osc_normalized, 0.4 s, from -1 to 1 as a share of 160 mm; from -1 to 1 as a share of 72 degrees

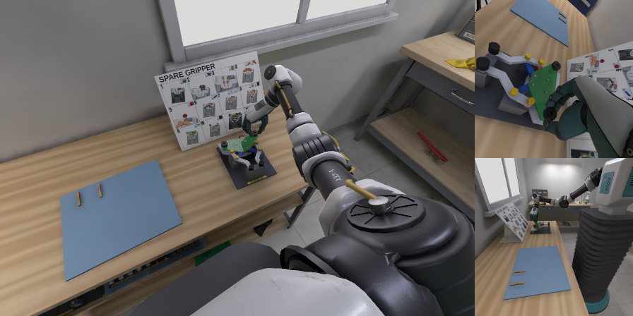R 514 -403 889, -1 0 -100, 34 94 0, 18, tips 15 28 124, 24 60 126, 6 61 125, -10 40 64, -21 39 57. Base. Head -31 53. Camera 62 -43 1493, 50 -31 -80, -52 -85 0

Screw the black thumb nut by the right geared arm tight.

[-0.008, -0.005, 0.000, -0.001, 0.004, -0.548, 0.95, 0.005, 0.031, -0.010, -0.002, -0.020, -0.011, -0.005, -0.024, -0.010, 0.001, -0.001, -0.028, 0.002, 0.004, -0.017, 0.000, 0.001, 0.001, 0.000, 0.000]
